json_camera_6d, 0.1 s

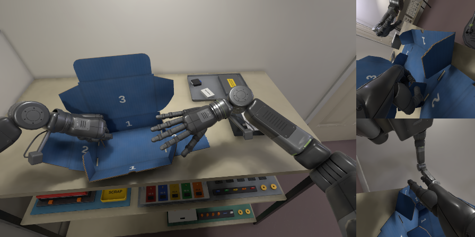R -2 66 550, -63 52 57, -64 7 -76, 48, tips 69 87 87, 34 146 93, 6 154 101, -23 145 97, -50 124 82. L -262 69 607, -3 35 94, -100 3 -4, 0, tips 23 -38 103, 19 -52 109, 7 -46 61, -10 -43 55, -22 -42 51. Base. Head -13 42. Camera 527, 2 -69 -73
{"right": {"position": [-0.002, 0.066, 0.550], "rotation": [0.439, 0.849, -0.296, -0.643, 0.067, -0.763], "gripper": 0.048, "thumb": [0.069, 0.087, 0.087], "index": [0.034, 0.146, 0.093], "middle": [0.006, 0.154, 0.101], "ring": [-0.023, 0.145, 0.097], "little": [-0.050, 0.124, 0.082]}, "left": {"position": [-0.262, 0.069, 0.607], "rotation": [0.045, 0.938, -0.344, -0.999, 0.031, -0.044], "gripper": 0.000, "thumb": [0.023, -0.038, 0.103], "index": [0.019, -0.052, 0.109], "middle": [0.007, -0.046, 0.061], "ring": [-0.010, -0.043, 0.055], "little": [-0.022, -0.042, 0.051]}, "base": [0.000, 0.000, 0.000], "head": [-0.221, 0.727]}

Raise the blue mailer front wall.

{"right": {"position": [-0.004, 0.098, 0.589], "rotation": [0.439, 0.848, -0.298, -0.643, 0.065, -0.763], "gripper": 0.048, "thumb": [0.069, 0.087, 0.088], "index": [0.034, 0.146, 0.093], "middle": [0.005, 0.157, 0.097], "ring": [-0.023, 0.148, 0.094], "little": [-0.050, 0.124, 0.082]}, "left": {"position": [-0.263, 0.084, 0.619], "rotation": [0.038, 0.932, -0.360, -0.999, 0.023, -0.044], "gripper": 0.001, "thumb": [0.021, -0.059, 0.092], "index": [0.025, -0.029, 0.088], "middle": [0.007, -0.045, 0.062], "ring": [-0.010, -0.043, 0.056], "little": [-0.021, -0.041, 0.051]}, "base": [0.000, 0.000, 0.000], "head": [-0.221, 0.727]}
